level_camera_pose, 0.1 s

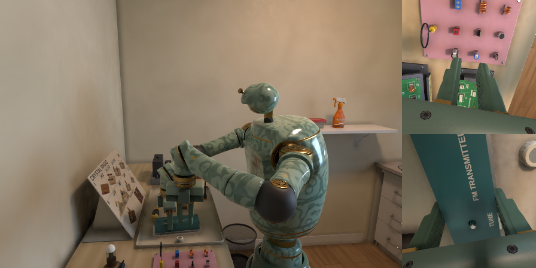R -127 563 942, 0 100 0, 16 0 -99, 58. L -47 419 712, 0 100 0, 100 0 -3, 20. Base. Camera 605, 0 20 98, 100 0 0
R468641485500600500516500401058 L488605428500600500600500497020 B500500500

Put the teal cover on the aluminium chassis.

R468642486501600500516500401053
